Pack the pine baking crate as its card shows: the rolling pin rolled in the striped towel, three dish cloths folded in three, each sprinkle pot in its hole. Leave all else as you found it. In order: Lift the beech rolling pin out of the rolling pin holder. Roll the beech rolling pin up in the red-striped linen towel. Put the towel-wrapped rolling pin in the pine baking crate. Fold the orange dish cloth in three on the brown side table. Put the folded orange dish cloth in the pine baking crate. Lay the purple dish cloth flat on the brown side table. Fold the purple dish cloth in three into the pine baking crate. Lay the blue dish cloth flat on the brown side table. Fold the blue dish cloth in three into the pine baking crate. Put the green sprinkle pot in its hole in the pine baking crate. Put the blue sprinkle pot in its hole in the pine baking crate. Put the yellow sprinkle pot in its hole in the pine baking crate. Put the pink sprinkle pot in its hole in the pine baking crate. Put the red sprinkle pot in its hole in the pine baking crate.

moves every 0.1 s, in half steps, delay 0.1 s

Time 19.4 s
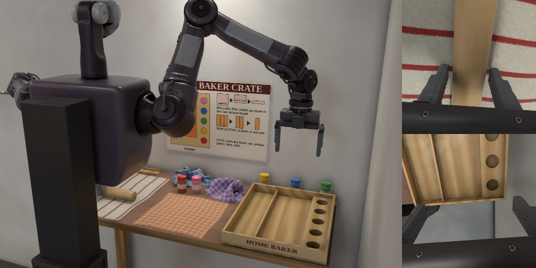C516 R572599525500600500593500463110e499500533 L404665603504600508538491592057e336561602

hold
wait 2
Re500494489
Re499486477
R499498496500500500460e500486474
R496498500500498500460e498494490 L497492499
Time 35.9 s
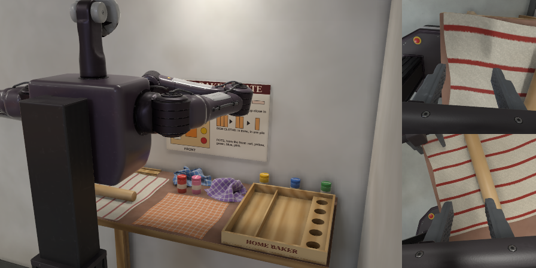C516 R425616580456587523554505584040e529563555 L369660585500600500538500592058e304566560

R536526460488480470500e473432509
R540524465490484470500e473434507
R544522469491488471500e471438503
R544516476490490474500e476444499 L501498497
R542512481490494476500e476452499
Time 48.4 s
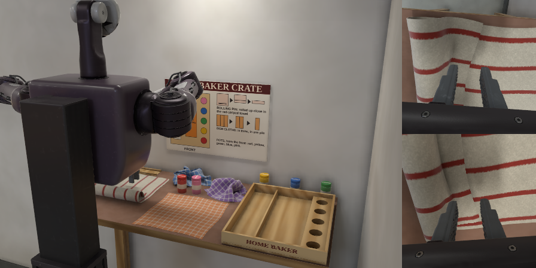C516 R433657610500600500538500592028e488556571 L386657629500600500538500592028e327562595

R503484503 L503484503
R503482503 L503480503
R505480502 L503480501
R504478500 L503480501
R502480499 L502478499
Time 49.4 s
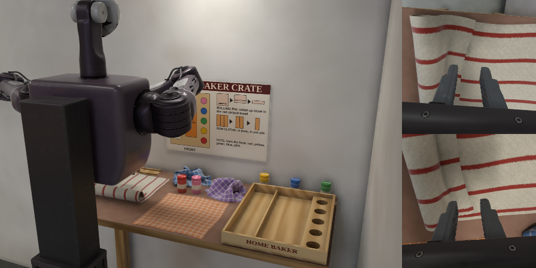C516 R433649612500600500539500592028e489552571 L387649631500600500538500592028e327559595

hold
hold
R503498497
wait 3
R506498493 L503496497502500499529
R510496492 L502496495
R516492487 L505492491504500499500
R523490482 L508490488506500498500
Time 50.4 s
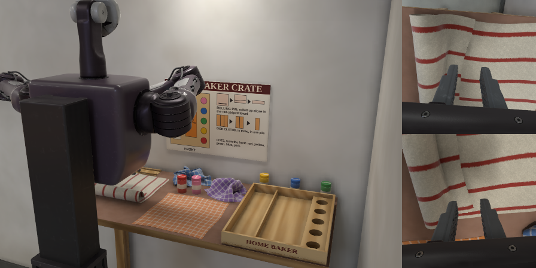C516 R434649611500600500538500592028e490551570 L387649630500600500538500592028e326559594

R529488480 L509490486506500498500
R532486478500498500500e529482491 L509492486506500500500
R533486476 L511494485508500499500
R532488477 L511494480507500497500
R530490477 L511494480506500498500
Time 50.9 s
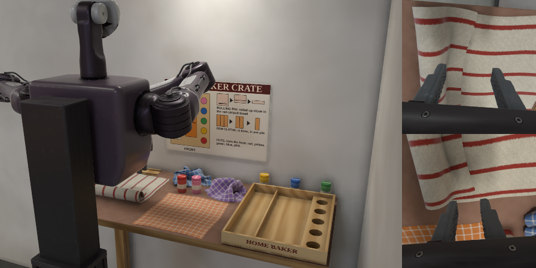C516 R442646606500600500538500593028e499547568 L389647627502600506538493592057e324560592

R530490477 L511496478506500498500
R532490478 L511498478507500497500
R532490477 L510498477507500497500
R529492475 L512498476507500497500
R530494477 L515500472511500496500
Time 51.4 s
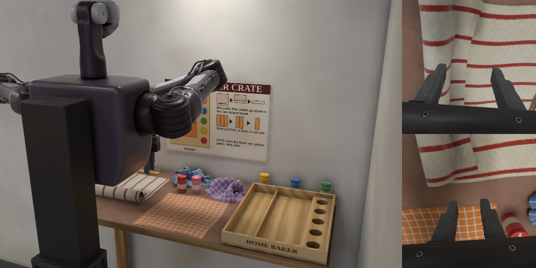C516 R450643600500600500538500593028e508545564 L392646622505599513538486592057e322560590

R530494477 L517504467513500495500
R527494476 L517506463513500495500
R527494476 L517508461513500495500
R528494478 L518510458513500495500
R528496478 L520512458514500497500
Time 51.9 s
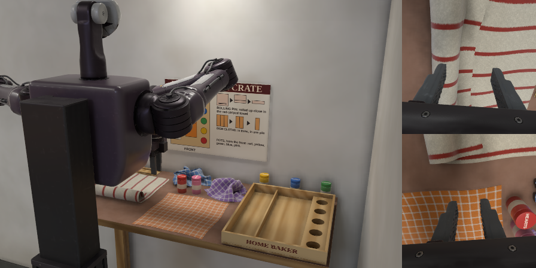C516 R458642594500600500538500593028e517544560 L396648613510597524537474589057e319562587

R527496476e524492484 L520512459513500495500e509502512
R527496476e523490482 L519514460513500495500
R525496477 L514514466513500495500
R519496484 L510512477509500496500
R513498488 L506508487506500498500
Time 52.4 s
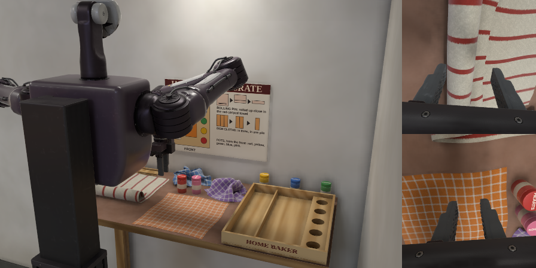C516 R465641589500600500538500593028e524543555 L401652603514592536535461585057e321564589

R509498490 L507506491506500498500e499516498
R511498489 L510506487506502498500e492536490
R511500489 L506506489504502499500e485544480
R514500486 L501508493506500498500e480536471
R522498478 L501514497509500496500e480518467
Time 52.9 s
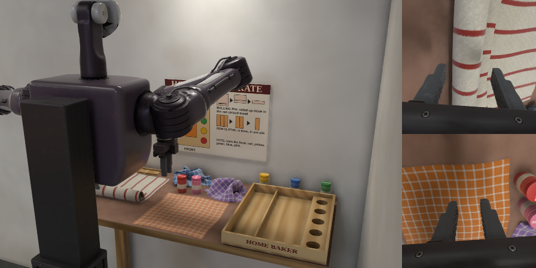C516 R468640586500600500538500593028e526542553 L403654600516590541535456583057e319571587

R526498474 L503522503509500496500
R530498473 L506530510509500496500
R527500476 L507532517507500497500
R519500484 L506526515506500498500
R512500491 L506520510
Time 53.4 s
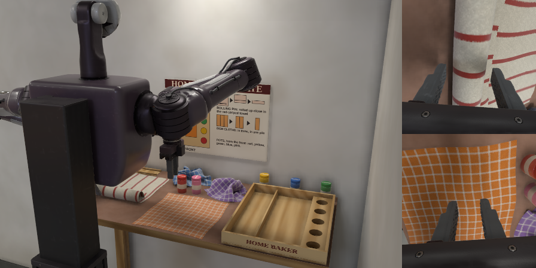C516 R474640580500600500538500593028e533542546 L403662602518586547533449580057e315574581

L503514507
R503498497 L503506503
hold
hold
L500500496500500500495
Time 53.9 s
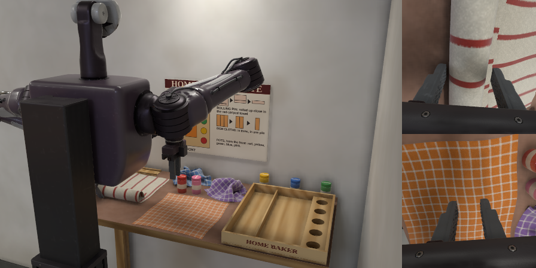C516 R476640579500600500538500593028e534542545 L404665605519586548533448579057e316576581

L499500496500498500500
hold
hold
L500498496500500500495
hold
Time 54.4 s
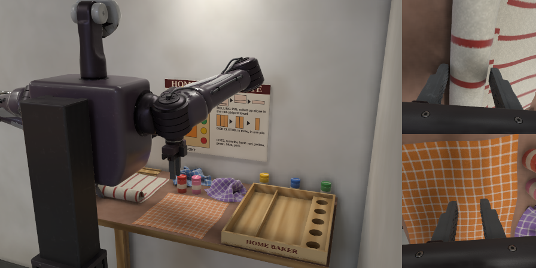C516 R476640579500600500538500593028e534542545 L404665604519586548532448579047e316576581

L501500497501500502495
hold
L501500497496502501495
L502500499490502502500
L504502500481500506500
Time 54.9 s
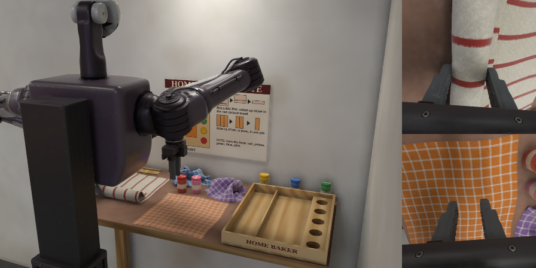C516 R476640579500600500538500593028e534542545 L404665604518587546533450580044e316576582

L503502503472500511500
R502500499 L501502504468500513500
L501502504468498513500
L501500504469500515500
L501500504468500513500
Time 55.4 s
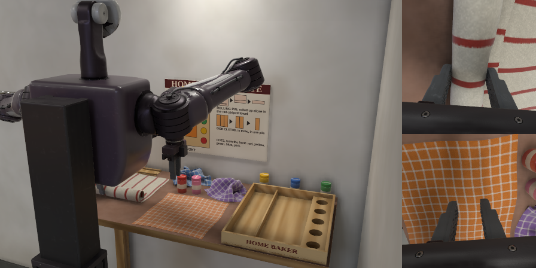C516 R476640579500600500538500593028e534542545 L405665606509597522537477590044e326578592

L501502504470500512500e540492536
L501502502470500512500e543482537
L501502502470500512500e544482534
L501502504470500512500e548486533
L501502504470500512500e551488531
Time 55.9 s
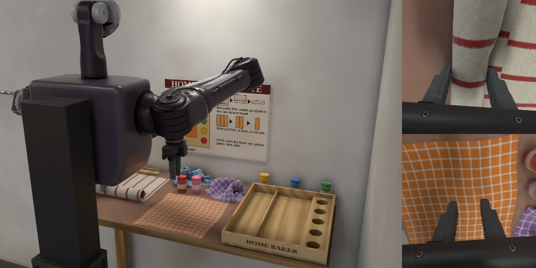C516 R476640579500600500538500593028e534542545 L405665607497600493538508592044e337576601

L501502502470500510500e553482530
L501502502470500510500
L501502502468500513500e568486529
L501502502468500513500e576474528
L501502502472500511500e576478523
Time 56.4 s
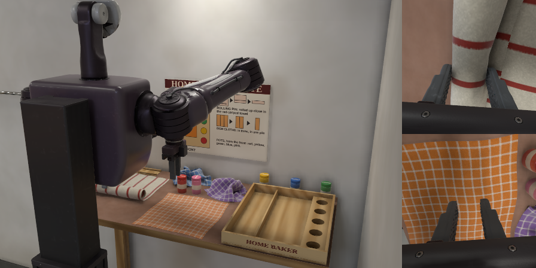C516 R476640579500600500538500593028e534542545 L406665609485592463534540585044e352571609

L500502500480500508500e562486516
L500502500489500504500
L499502498494500502500e525496503
hold
hold
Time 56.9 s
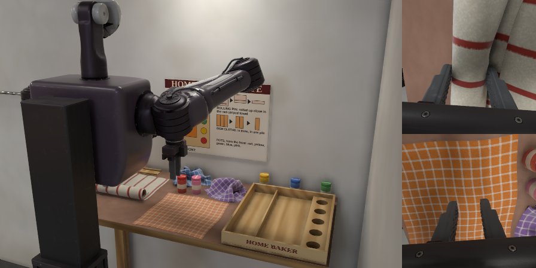C516 R476640579500600500538500593028e534542545 L406665610480585451531553579044e365567612

hold
hold
L499502498502500499515
L499502498502500499513
hold
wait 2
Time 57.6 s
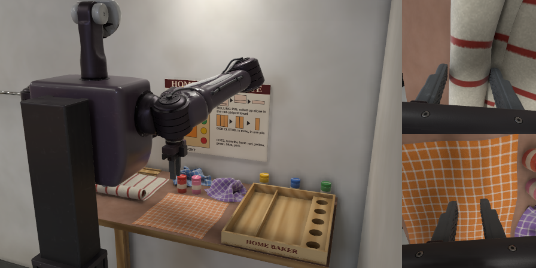C516 R476640579500600500538500593028e534542545 L406665610481585451531553579058e365567612

hold
L500500500
L501496502504502499500
L501490504509502496500e493480499
L502484506516502491500e480462497
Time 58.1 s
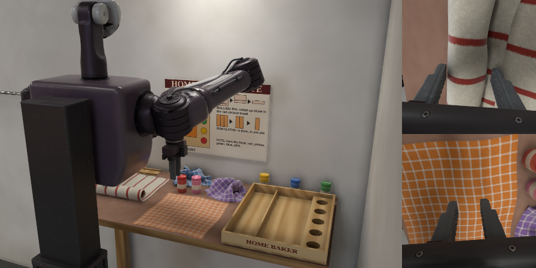C516 R476641580500600500538500593028e534542545 L406664610481586453532551580057e365566612

L501484504524500490500e467460492
L500488500528500489500e459464489
L499490496530500488500e453478484
L500488494530500488500e448490482
L499490492532500487500e446502479
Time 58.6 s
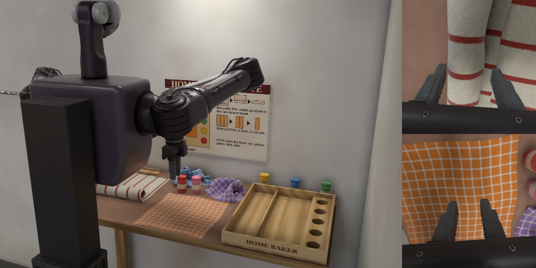C516 R476640579500600500538500593028e534542545 L407661611490596475537527589057e354557610

L498492494532500487500e452506478
L498494494530500488500
L499498492530500490500
L499502492532500489500
L499502492532500487500
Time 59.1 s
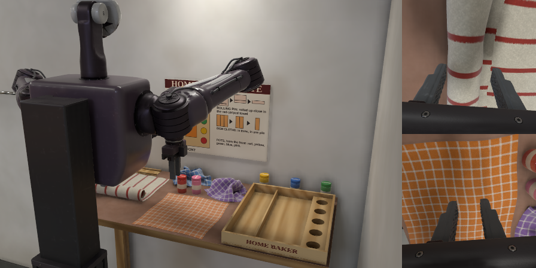C516 R476640579500600500538500593028e534542545 L406660610502600505538495592057e340557604

L499504492530500488500
L499506492530500488500
L500508494532500487500e463532472
L501508497532500487500
L502510499528500489500
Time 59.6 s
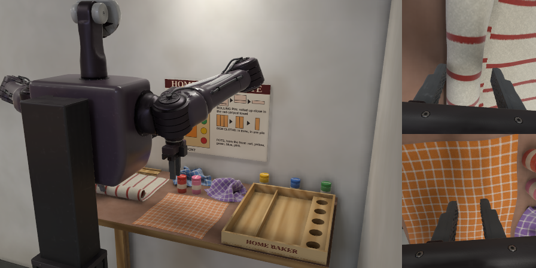C516 R476640579500600500538500593028e534542545 L406662608514593533535464586057e330563597

L503512503522500491500
L502514506516500496500e482524481
L500512506510500498500e488520486
L501508504506500498500e494510491
hold
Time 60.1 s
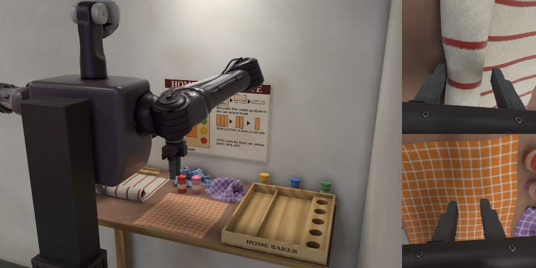C516 R476640579500600500538500593028e534542545 L406665610519586548533449579057e323569591

hold
hold
L502498499500500500495
L503498501
hold
hold
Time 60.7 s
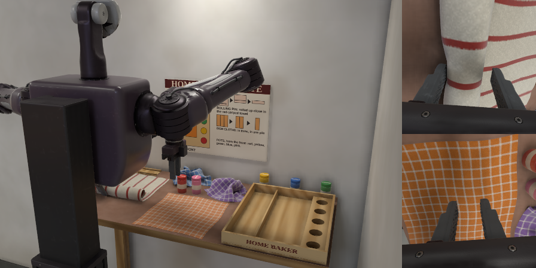C516 R476640579500600500538500593028e534542545 L406665610519586548533448579057e323569591

hold
L501498497500500500495
L502498499496500501500
L502498499491500504495
L503500501481500507500
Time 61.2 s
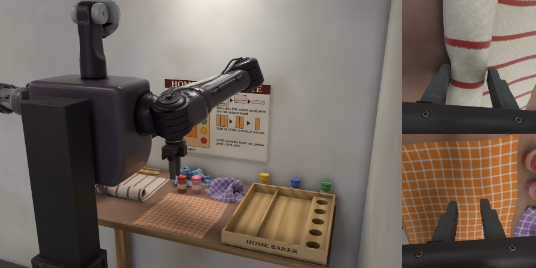C516 R476640579500600500538500593028e534542545 L407665611519586547533449580047e323569591

L503498503472500511495
L501498504470500512500
L501500504470500512500
L501498504470500512500
L501498504470500512500
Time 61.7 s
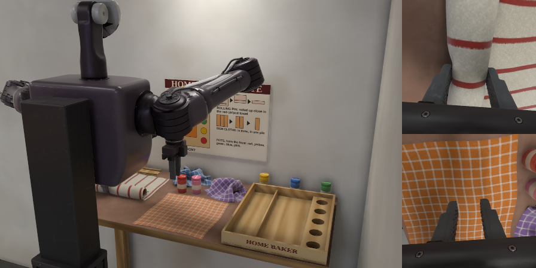C516 R476640579500600500538500593028e534542545 L407665612510596524537474589044e332567599

L504500505470500512500
L503500503470500512500
L501500504470500512500
L501500504470500512500e552494527
L503500503470500512500e558490526
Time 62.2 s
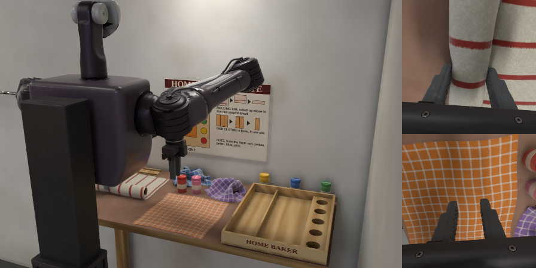C516 R476640579500600500538500593028e534542545 L408665613498600495538505592044e343566605

L501500504470500512500e562488527
L501502504470500510500e568482524
L501500504471500509500
L501500504472500511500e577494519
L501500502472500511500e584492516
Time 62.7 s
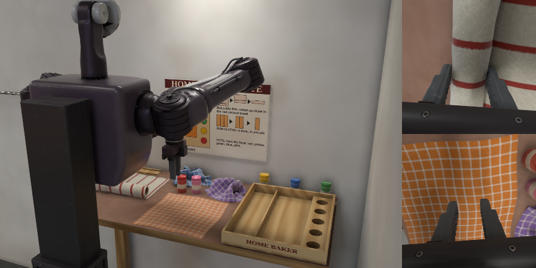C516 R476640579500600500538500593028e534542545 L408665615487593466535537586044e359562611

L501500502480500508500
L500500500489500504500e544502502
L499500498
hold
L499500498500500500500
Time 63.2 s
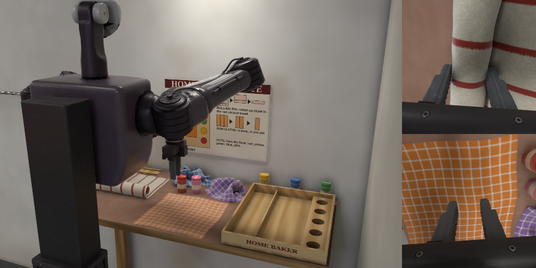C516 R476640579500600500538500593028e534542545 L409665616481585451532553579044e373561613

L499500498
hold
L499500498500500500516
hold
hold
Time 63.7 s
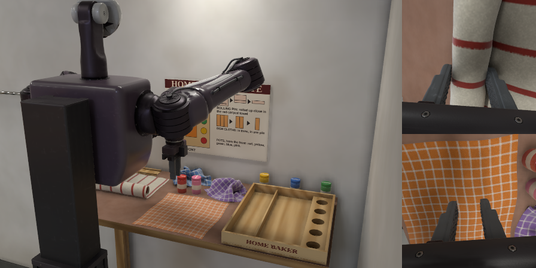C516 R476640579500600500538500593028e534542545 L409665616481585450532553578044e374561613

L499500498502500499500
hold
hold
hold
L499496498502500499500
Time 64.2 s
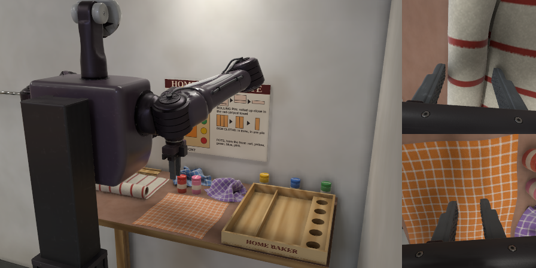C516 R476640579500600500538500593028e534542545 L409665616481585451532553579059e374561613

L500490500506500498500
L501486502513500495497
L501484502521500494503
L500484500527502491500
L499486496528502489500
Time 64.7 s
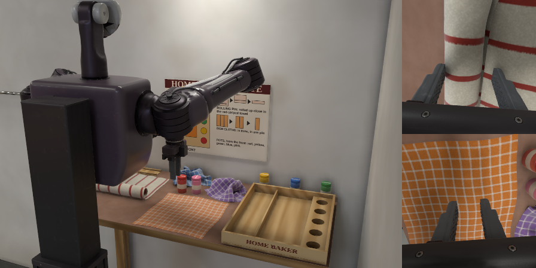C516 R476640579500600500538500593028e534542545 L409662617484590459534544583060e367558612

L498488494530500488500
L498490494532500487496
L500492494532500487500
L500494494530500490500e457490483
L499496492530500490506
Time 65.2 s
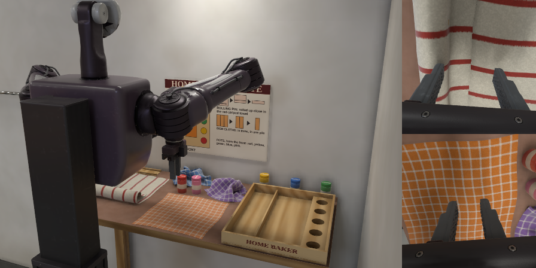C516 R476640579500600500538500593028e534542545 L408660616495599487538514591063e350554608

L500498494530500488500
L499502492530500488500e455524479
L497502493532500487500
L496506491530500488500
L496514489530500490500
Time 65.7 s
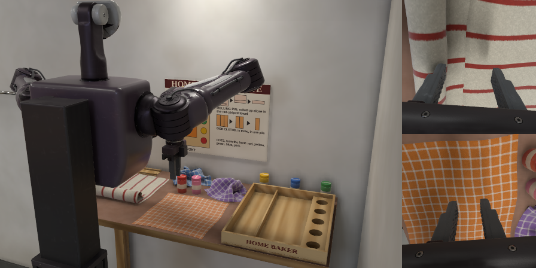C516 R476640579500600500538500593028e534543545 L408659615507598517538482591058e337557602

L497520488530500490500e469536482
L496524491528500489500e464542474
L499520498524500490500e469536476
L497526497517502495500e479532480
L497524499512502497500e488524486
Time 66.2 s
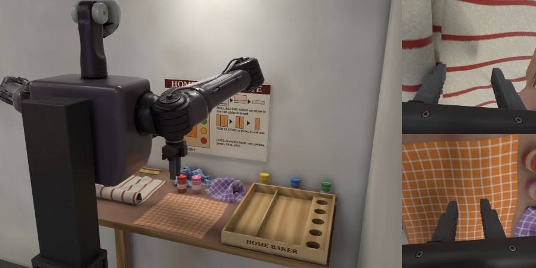C516 R476641579500600500538500593028e534542545 L409661615517589543533454582057e328565596

L496528495506500498500e492520490
L495526493
hold
hold
hold
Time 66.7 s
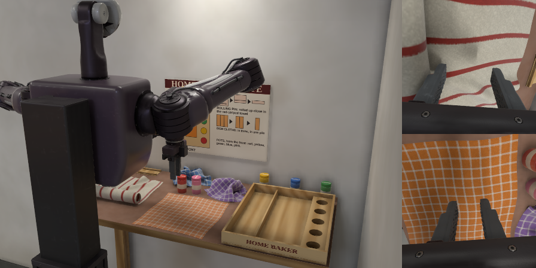C516 R476641579500600500538500593028e534542545 L409663616519586548531448580057e326567594

hold
L497518488501504502495
L497522486501504504500
L495520487
hold
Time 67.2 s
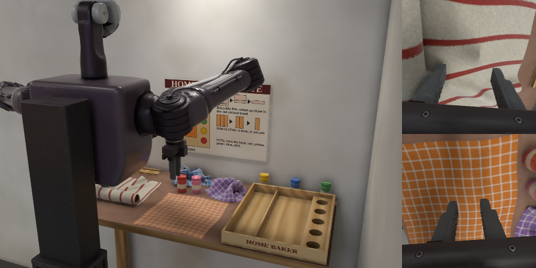C516 R476640579500600500538500593028e534542545 L408665615519586548533449579058e326568594

L499508498502502499495
L499508498500502500500
L503506501496500501495
L503506501489500504500
L503504503481502507495
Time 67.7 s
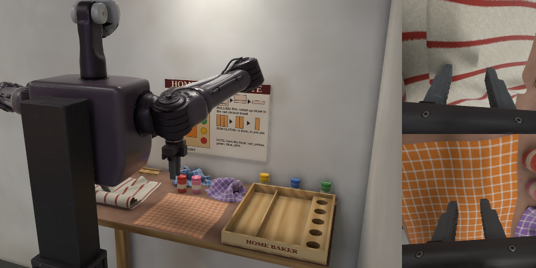C516 R476640579500600500538500593028e534542545 L408666615519586547533449579042e326568594

L504502505474502510500
L502498506471500514495
L501498504469498515500
L501498502468498513495
L501498504470500512500
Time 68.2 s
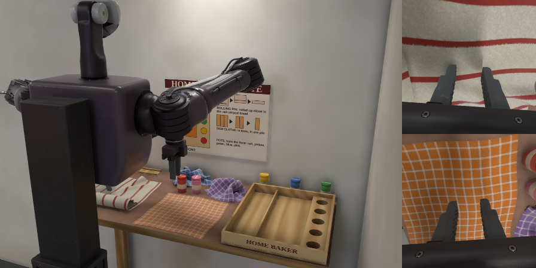C516 R476640579500600500538500593028e534542545 L409667616509596525538474589032e335566601

L501498504470500512495
L503498503468500513500
L503498503468500513495
L503498503470500512500e555496525
L503498503470500512495e562490525
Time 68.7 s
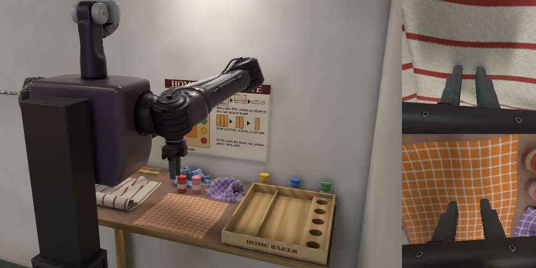C516 R476640579500600500538500593028e534542545 L409666618497600495539506592017e346565607

L503498503470500512500e568488524
L501500502470500512497e573488520
L501498504470500512500e581490515
L501498504470500512497e588496514
L501498504472500511500e590502509
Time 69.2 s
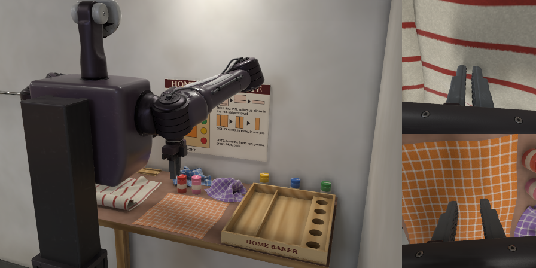C516 R476640579500600500538500593028e534542545 L410666619486593466536537586007e364562612

L503498501480500508500
L502498499489500504500e550502501
L499500496494500502500
hold
L499500496
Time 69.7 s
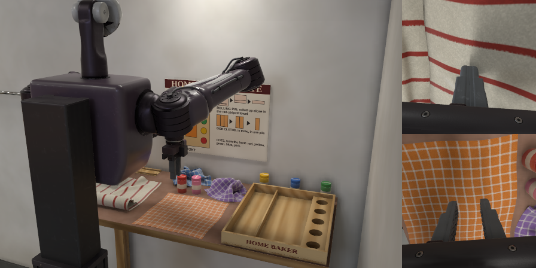C516 R476640579500600500538500593028e534542545 L410666620480585451533553578000e380562613

hold
L499498498500500500540
L501498497500500500540
L501498497500500500540
L499498496500500500540
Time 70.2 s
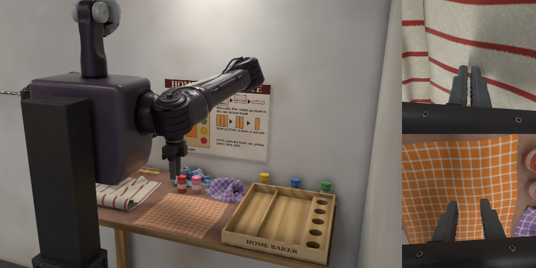C516 R476640579500600500538500593028e534542545 L411666620479585451533553578011e380562613

L499500496500500500540
hold
L498506501502500499500
hold
L499510503
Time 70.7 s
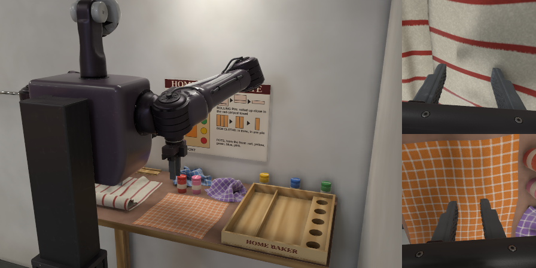C516 R476640579500600500538500593028e534542545 L410665620480585451533553578057e380561613

L500506504502500499500
L500500506504500499500
L500492506506498498500
L502482506507498497500
L499480503513498495500
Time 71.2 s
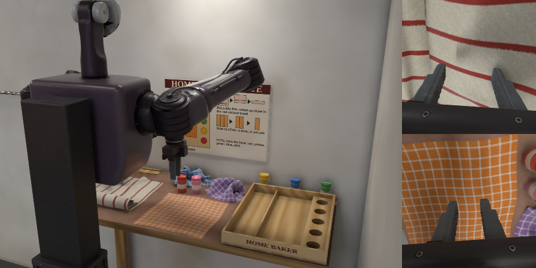C516 R476641580500600500538500593028e534542545 L411664622481586453533550580058e378560613

L500482500520500492500
L499486498526500490500
L499488496530500488500
L498490494530500490500
L500490494530500490500
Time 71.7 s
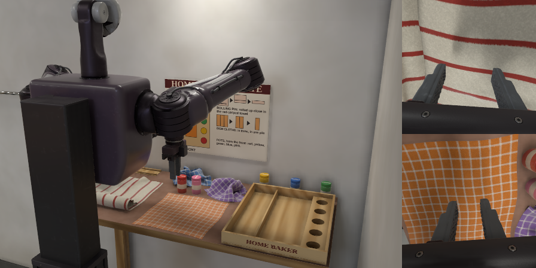C516 R476640579500600500538500593028e534542545 L411660622490596474536528589058e363555612

L500494494530500488500
L500494494530500488500
L499496492530500488500
L497498493530500488500e456516481
L497502493530500490500e456520481
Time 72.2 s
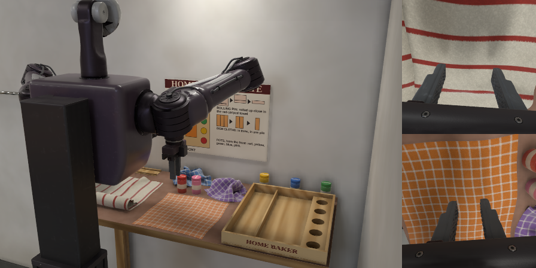C516 R476640579500600500538500593028e534542545 L410659621501600503538497593058e347553607

L497504493530500490500e468516485
L500506494530500488500
L501508493530500488500
L500508494530500488500e467528481
L501508497530500488500e463536478
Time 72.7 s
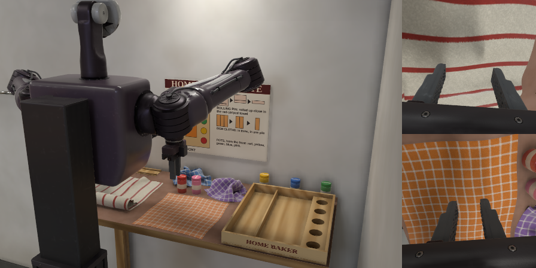C516 R476640579500600500538500593028e534542545 L410660619512594531535466587058e337558602

L503510503524500490500e472536479
L502514506517500495500e485528489
L502514506512500497500e491522493
L502510506507500497500
hold
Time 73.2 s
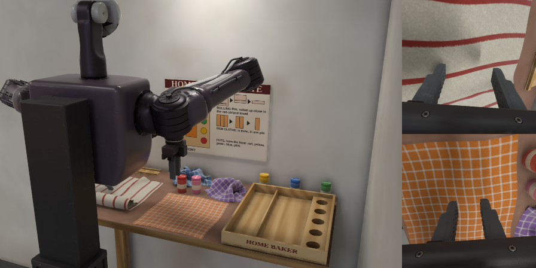C516 R476640579500600500538500593028e534542545 L411664621518586547532449580058e330566597

hold
hold
L502500495502502499495
hold
hold
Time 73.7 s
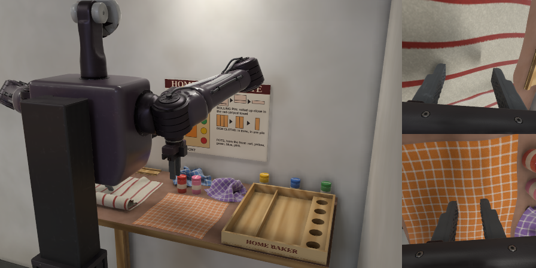C516 R476640579500600500538500593028e534542545 L411665621519585548533448579058e329567596

hold
L501498497500500500495
L501498497498500501495
L502498499494500502495
L503498501491500504495
